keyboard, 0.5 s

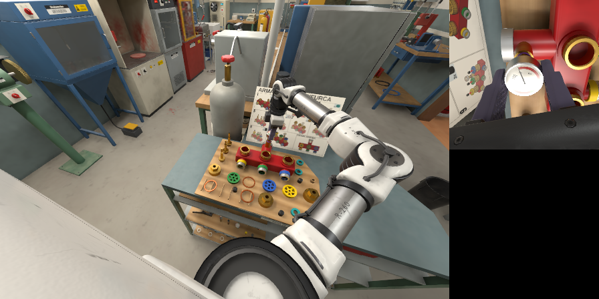R 218 462 543, 0 100 0, -12 0 -99, 38. Base. Camera 606, 0 72 69, 100 0 0

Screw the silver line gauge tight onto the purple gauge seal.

> e42 z15
